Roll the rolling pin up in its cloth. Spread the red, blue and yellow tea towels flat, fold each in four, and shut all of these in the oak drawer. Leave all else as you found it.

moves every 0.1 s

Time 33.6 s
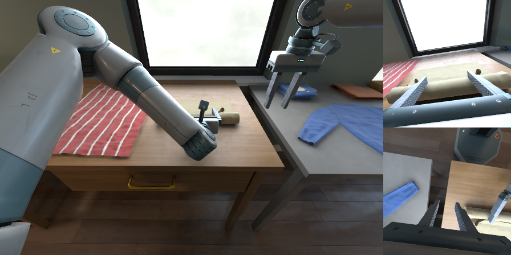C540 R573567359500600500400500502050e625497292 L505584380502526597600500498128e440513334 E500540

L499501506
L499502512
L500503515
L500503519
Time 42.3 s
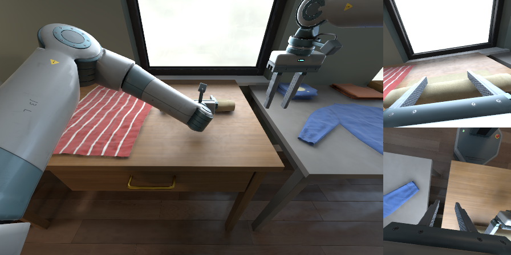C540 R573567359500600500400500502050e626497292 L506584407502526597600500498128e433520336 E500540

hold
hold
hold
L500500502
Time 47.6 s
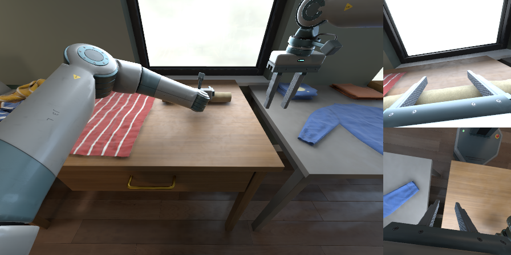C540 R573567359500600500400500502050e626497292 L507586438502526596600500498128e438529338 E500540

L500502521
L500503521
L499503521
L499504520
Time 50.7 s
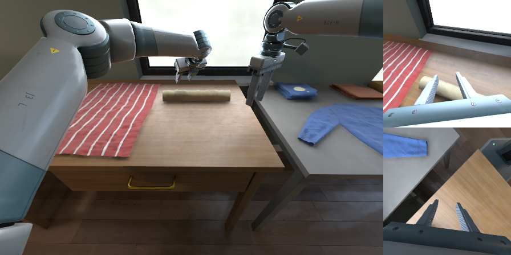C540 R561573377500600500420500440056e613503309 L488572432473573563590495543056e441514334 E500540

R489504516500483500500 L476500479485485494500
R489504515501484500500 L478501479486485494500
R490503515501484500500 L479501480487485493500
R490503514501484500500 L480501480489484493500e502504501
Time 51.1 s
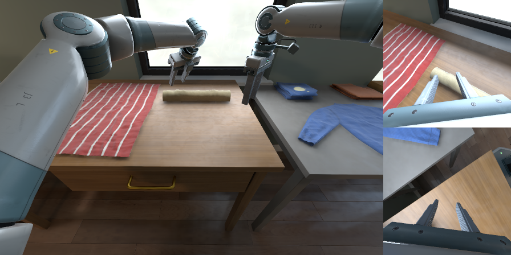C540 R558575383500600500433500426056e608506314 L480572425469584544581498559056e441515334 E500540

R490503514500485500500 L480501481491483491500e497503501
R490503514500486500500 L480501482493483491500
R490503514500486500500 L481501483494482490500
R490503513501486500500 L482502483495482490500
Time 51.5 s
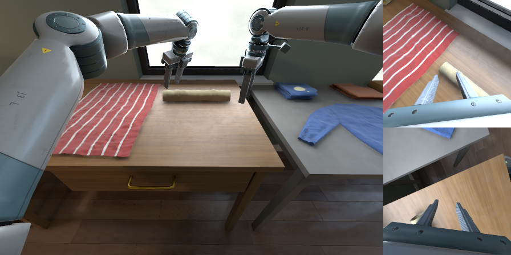C540 R555576388500600500447499415056e603509318 L474573419471591530567496574056e438515334 E500540

R491503513501486500500 L482503483495482490500
R491503513501486500500 L482504484495482490500
R492502513500486500500 L483504484495482490500
R491503513500486500500 L483505485495482490500
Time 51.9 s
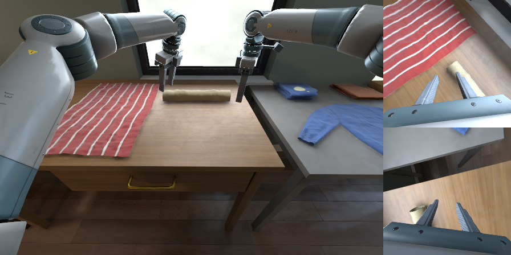C540 R552577393500600500463500407056e599511321 L468574414477596519548494587056e431516334 E500540

R491503513500486500500 L483505485495482489500
R492503512501486500500 L483506486495482489500e480506500
R492503512501486500500 L483506486495482489500
R492502512501486500500 L485506486495482490500
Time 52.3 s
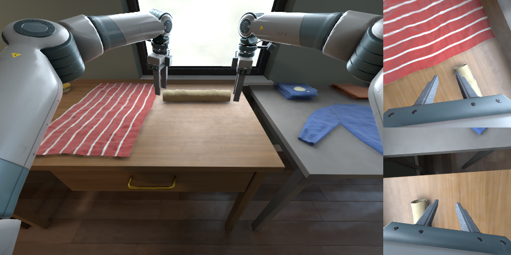C540 R550579398499600500479500402056e594514325 L462577410487599509527495596056e422517333 E500540

R493501512500487499500 L485506487495483490500
R493502511500488499500 L486506489495484491500
R495502508500490500500 L488506491496486492500
R496501506501492500500 L491505492497490494500
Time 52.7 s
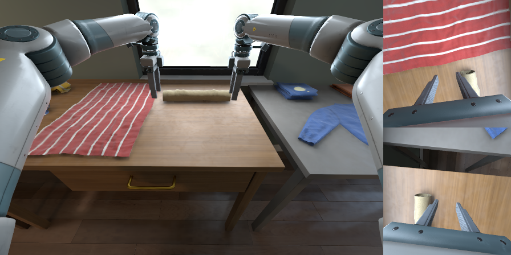C540 R547580402500600500494500400056e589516327 L457579406497600502508499600056e414520333 E500540

L495502495498494496500
hold
R499499499500499500500
hold
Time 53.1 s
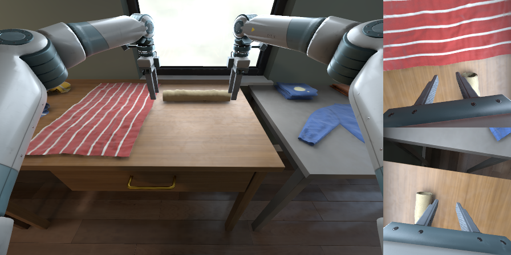C540 R547580403500600500498500400056e588517328 L456580405500600500502500600056e412521333 E500540

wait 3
L500499498
R501499499 L501499498
hold
hold
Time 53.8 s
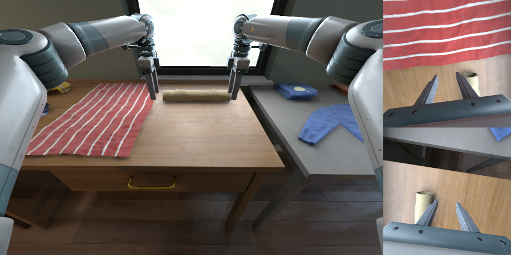C540 R547580403500600500498500400056e588517328 L456580405500600500503500600056e412521333 E500540

R501499498
hold
hold
hold
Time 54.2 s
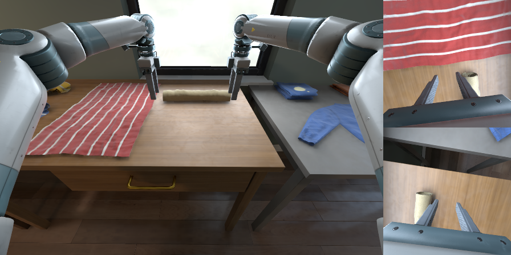C540 R547580403500600500498500400056e588517328 L456580405500600500503500600056e412521333 E500540

R500497499e495498501 L500497499
R500493499e495493501 L500493499e504494501
R500485499e495487502 L500485498e504486501
R500477499e496482502 L500477498e504480501
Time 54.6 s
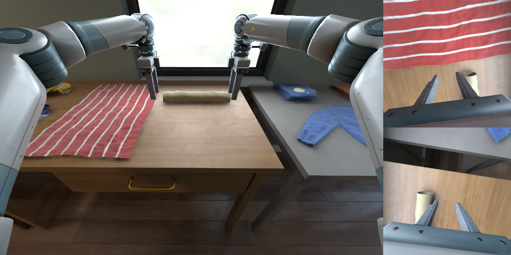C540 R547580403500600500498500400056e588517328 L456580405500600500503500600056e412521332 E500540

R500470499e495477502 L500470498e505476501
R500468499e495475502 L500468499e505475502
R500468499e495475502 L500469499e505475502
R499471498e496476502 L500472499e504476502
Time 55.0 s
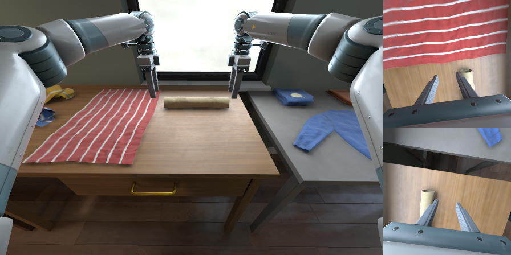C540 R547578403500600500498500400056e588517328 L456578405500600500503500600056e412520332 E500540

R499473498e496476502 L500473498e504476502
R500474498e496477502 L500474498e504477502
R500474499e496478502 L500474499e504478502
R500473499e496478503 L500473499e504477502
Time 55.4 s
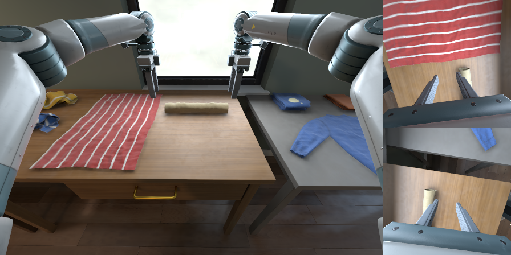C540 R547578403500600500498500400056e588516327 L456578405500600500503500600056e412520332 E500540

R500472499e496476503 L500472499e504476502
R500471499e496475502 L500471498e504475502
R500472498e496476502 L500472498e504476502
R500476498e497478502 L500476498e503478502
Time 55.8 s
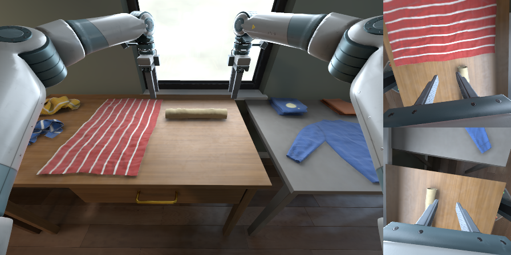C540 R547578403500600500498500400056e588516327 L456578405500600500503500600056e412520332 E500540

R500483498e498483503 L500483499e503482502
L500491499e503491503
hold
hold
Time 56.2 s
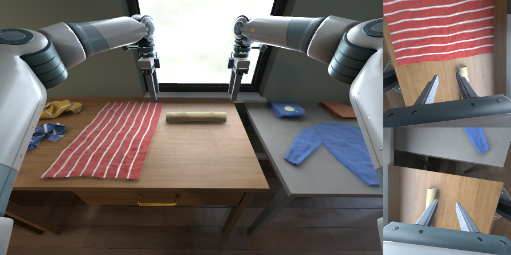C540 R547581403500600500498500400056e588516328 L456581405500600500503500600056e412520332 E500540

R500498499
hold
hold
hold
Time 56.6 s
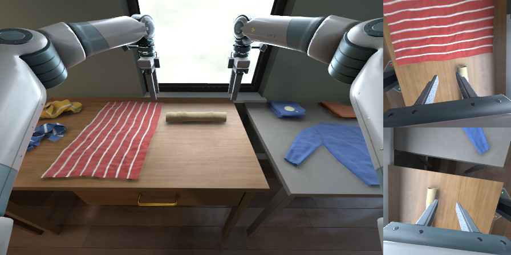C540 R547580403500600500498500400056e588516328 L456580405500600500503500600056e412520332 E500540

B500503500
B499510500
B499519500
L496499498 B498529500
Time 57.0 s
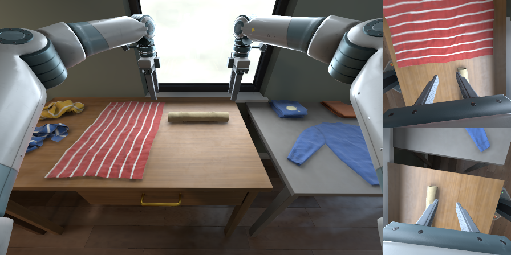C540 R547580403500600500498500400056e589516328 L456580405500600500503500600056e412520332 E500540

B498538500
B497546500
B497553500
B496559499
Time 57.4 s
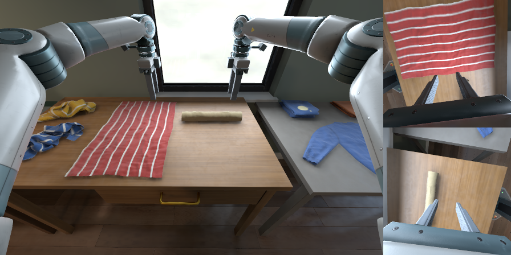C540 R547580403500600500498500400056e591516328 L456580405500600500503500600056e414520332 E500540

B496563499
B496566500
B496568500
B496568500
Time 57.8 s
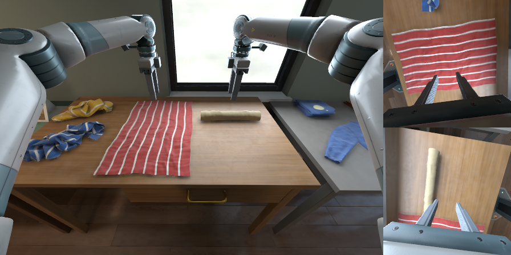C540 R547580403500600500498500400056e592516328 L456580405500600500503500600056e415520332 E500540

B496567500
B496565500
B496561500
B497556500
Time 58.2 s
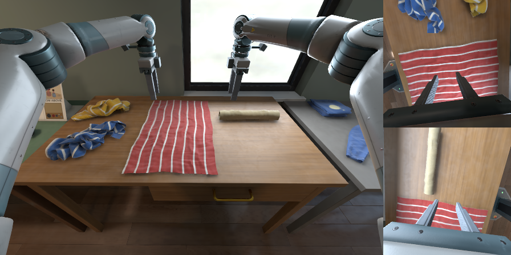C540 R547580403500600500498500400056e592516328 L456580405500600500503500600056e415520332 E500540

B497550500
B497542500
B498534500
B499525500
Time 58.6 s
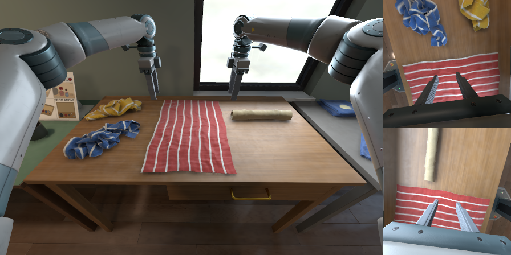C540 R547580403500600500498500400056e591516328 L457580405501600500503500600056e414520332 E500540

B499516500
hold
hold
hold
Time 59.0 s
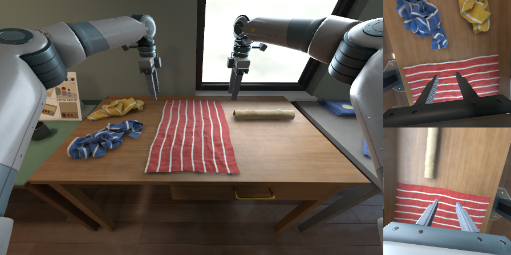C540 R547580403500600500498500400056e588516327 L457580405500600500503500600056e412520332 E500540

hold
hold
hold
E500504
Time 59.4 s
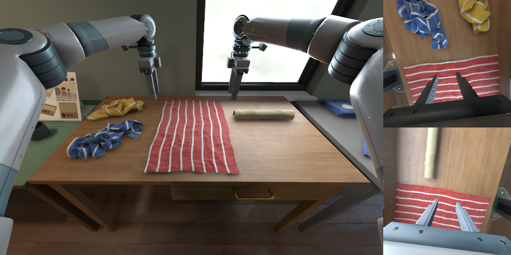C540 R547580403500600500498500400056e588516327 L456580405500600500503500600056e412520332 E500540

E500514
E500522
E500520
hold
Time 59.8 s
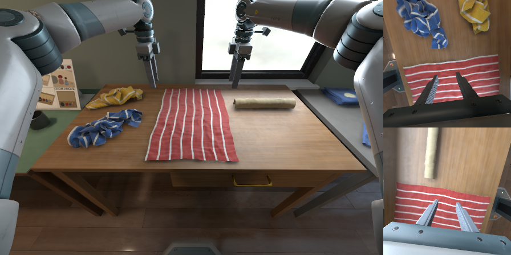C544 R547579404500600500498500400056e588515329 L456579406500600500502500600056e411519333 E500544

hold
hold
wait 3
R500508500 L500508500
R500517502 L500517502
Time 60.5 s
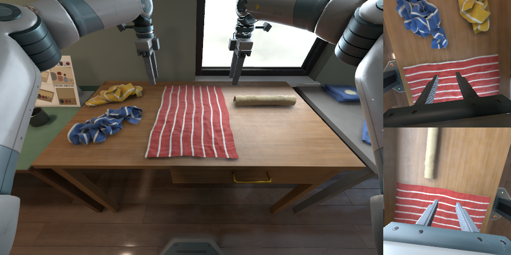C545 R547579404500600500498500400056e588515329 L456579406500600500502500600056e411519333 E500545

R500531504 L500531504
R499542506 L500542506
R499550506 L500550506e503529508
R499553506 L500553506e504530508
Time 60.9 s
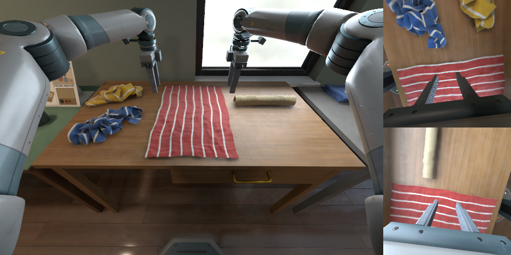C545 R547592406500600500498500400056e588522331 L456592408500600499502501600056e411526335 E500545

R499554505 L500554505e504531507
R499555504 L500555503e505531507
R500554503 L500554502
R500551502500501500500 L500551502
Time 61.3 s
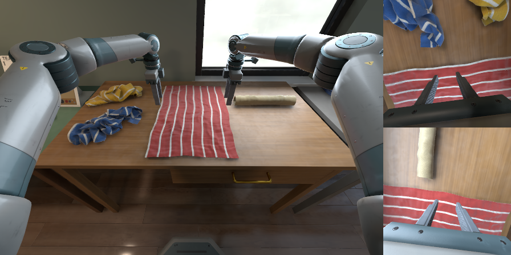C545 R547611408500600500498500400056e588532334 L456611410500600499502501600056e412536337 E500545

R500544500 L500545501
R500537500 L500538500501500500500
R500529499501500500500 L500529499
R500521499 L500521499
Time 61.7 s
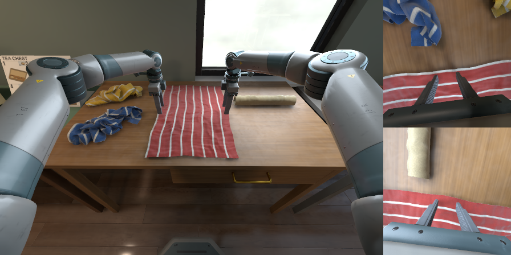C545 R547626409500600500497500400056e587540335 L456626411500600500502500600056e412544338 E500545

R500512499
L500504499
hold
hold
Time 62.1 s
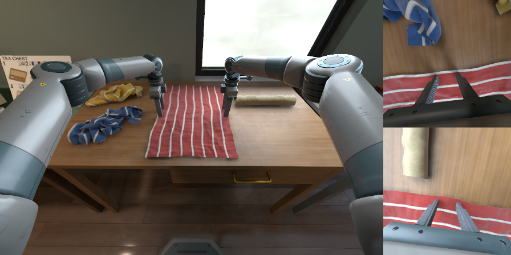C545 R547629409500600500498500400056e587542335 L456629411500600500502500600056e412546338 E500545

hold
R500499498 L500500499
R500501499 L500501499
R500502499 L500503499
R500504499 L500504498
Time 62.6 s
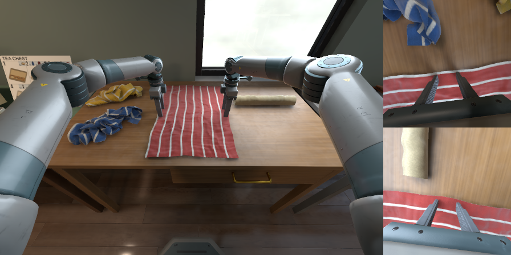C545 R547630409500600500498500400056e587542335 L456630411500600500502500600056e412547339 E500545

R500503498 L500503498
R500502498 L500502498
R500501498
hold
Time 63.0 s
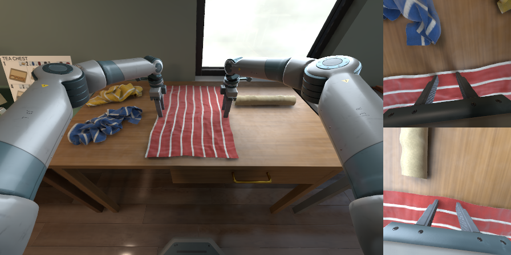C545 R547631409500600500498500400056e587543336 L456631411500600500502500600056e412547339 E500545

R500501499
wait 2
R500501499500500500491 L500502499500500500491
hold
R500501499500500500491 L500502499500500500491
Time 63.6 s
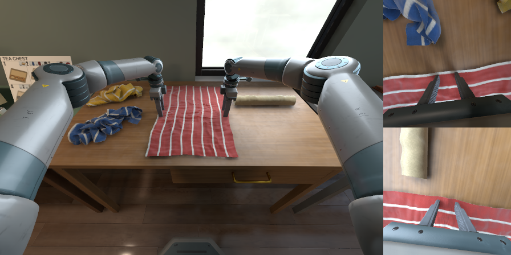C545 R547631409500600500497500400047e587543336 L456631411500600500502500600048e412548339 E500545

L500502499500500500491
R500501499500500500491 L500502498500500500491
L500502498500500500491
R500501499500500500492 L500502498500500500491
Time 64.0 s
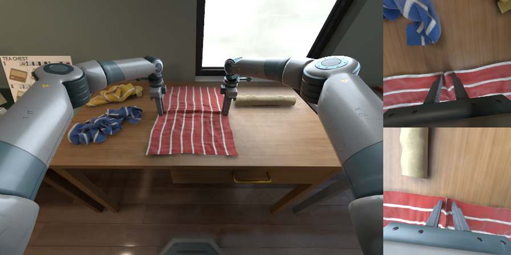C545 R547631409500600500497500400030e587543336 L456631411500600500502500600030e412548339 E500545

L500502499500500500491
R500501498500500500492 L500502499500500500491
L500502499500500500492
R500501498500500500493 L500502499500500500492
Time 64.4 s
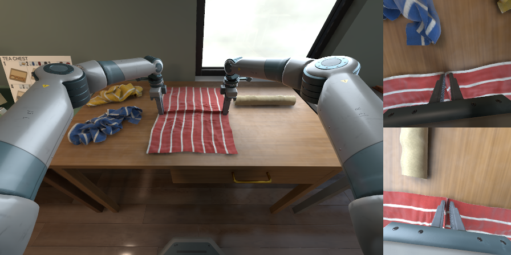C545 R547631409500600500497500400015e587543336 L456631411500600500502500600015e412548339 E500545

hold
R500501499500500500497 L500502498500500500496
hold
R500501499500500500497 L499501499500500500497
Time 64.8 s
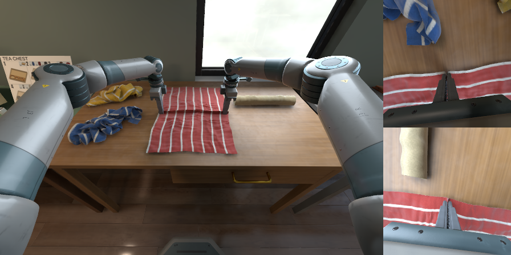C545 R547631409500600500497500400003e587543336 L456631411500600500502500600003e412548339 E500545

hold
hold
hold
R500494499 L500495499e505497501
R501487499 L500487498e502491499
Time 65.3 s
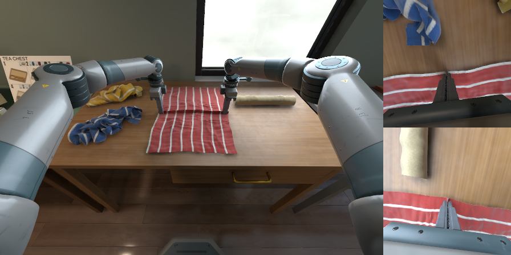C545 R546630409500600500497500400002e587543336 L456630411500600500502500600003e412547339 E500545

R501475499501500500500 L500475498501500500500
R501465499502499500500 L499465497
R500458499e500478496 L499458498502500500500
R500455499503499500500e500474496 L499456499503499500500
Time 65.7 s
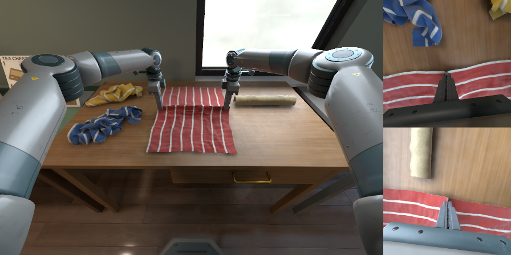C545 R547620409500600502498502400002e588537334 L456621411500600501502499600003e410541338 E500545

R500455500504500500500e502475495 L499455500504499500500
R501455501505500500500 L500455500505500500500
R501455501505500500500 L500454501505500500500
R500454501505500500500 L500454501506500500500e498476495
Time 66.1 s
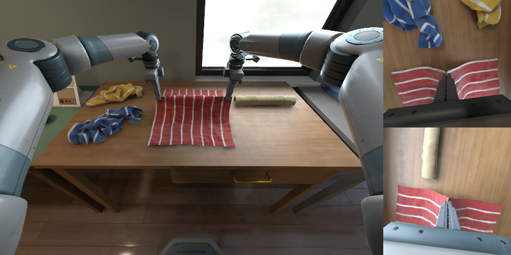C545 R547605410500600507498507400002e591527332 L456605411500600507502493600003e408532336 E500545

R499455501506500500500 L499455501506500500500e498475494
R500454501506500500500 L499455501506500500500
R500454501506500500500 L500454501505500500500
R501455501506500500500 L500454502506500500500
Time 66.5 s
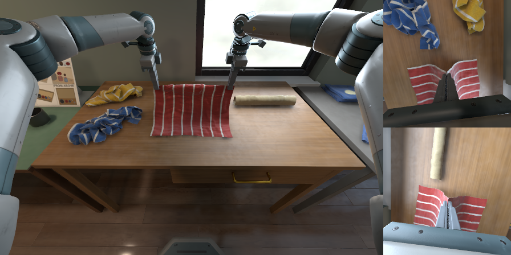C545 R547589410500599514499514401002e593519329 L456590412501599514502486599003e406523333 E500545

R501455503506500499500 L500455503506500500500
R500454504506500499500 L500455504506500500500e504479494
R500454506506500499500 L499455505506500500500
R500455507507500500500 L499455507506500500500
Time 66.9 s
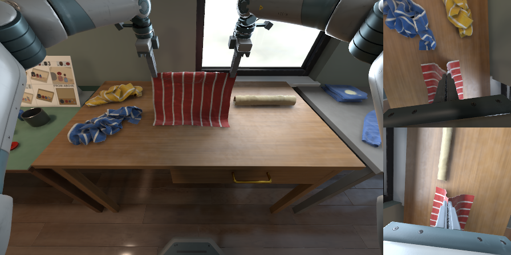C545 R547574412501598520499520402002e593512326 L456574414501598520502480598003e406516330 E500545

R500457509507500500500 L500456509507500500500
R500460509506500500500 L500459510506500501500
R500464509505500500500e487487498 L500464509506500501500
R500469507504500500500 L500470508505500501500
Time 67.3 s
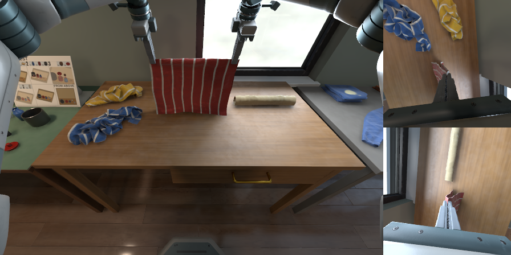C545 R547560416500596527499527404002e590506324 L456560417501596527502473596003e408510329 E500545

R500476506504500500500 L500476506504500500500
R500482504 L500482504503500500500
R501489502 L500489501
hold
